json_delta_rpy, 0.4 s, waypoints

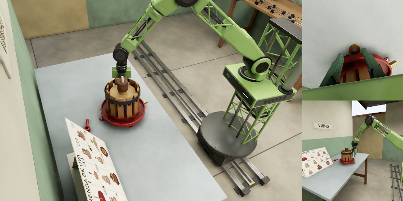R 916 -124 858, 4 12 -99, -98 19 -1, 53. Base. Camera 1133 937 1819, -26 -66 -70, -95 31 7

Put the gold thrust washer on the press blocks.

{"arm": {"position": {"x": -0.6, "y": 15.9, "z": -53.0}, "rotation": {"roll": 0.4, "pitch": 0.6, "yaw": -0.3}}, "base": {"forward": 0.0, "left": 0.1, "turn_left": 0.0}}
